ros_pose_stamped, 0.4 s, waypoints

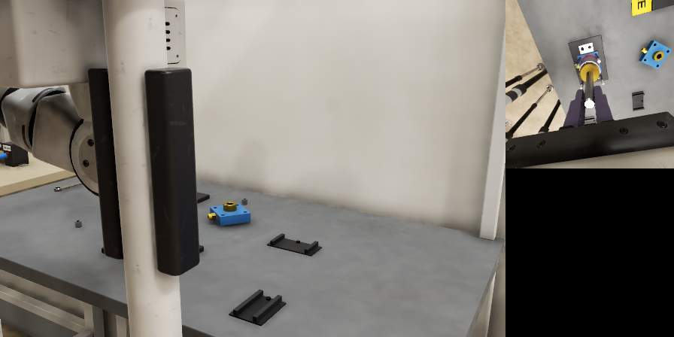R 519 232 259, 0 0 -100, 100 1 0, 16. Base. Camera -204 -461 430, 82 51 -25, 53 -85 0
pose: {position: {x: 0.5195, y: 0.2322, z: 0.2593}, orientation: {x: -0.705, y: -0.709, z: 0.000, w: 0.000}}
gripper: {position: 0.0156}
base: {forward: 0.0000, left: 0.0000, turn_left: 0.000}

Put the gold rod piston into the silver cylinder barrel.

pose: {position: {x: 0.5187, y: 0.2316, z: 0.2287}, orientation: {x: -0.705, y: -0.709, z: -0.001, w: 0.000}}
gripper: {position: 0.0001}
base: {forward: 0.0001, left: 0.0000, turn_left: 0.000}
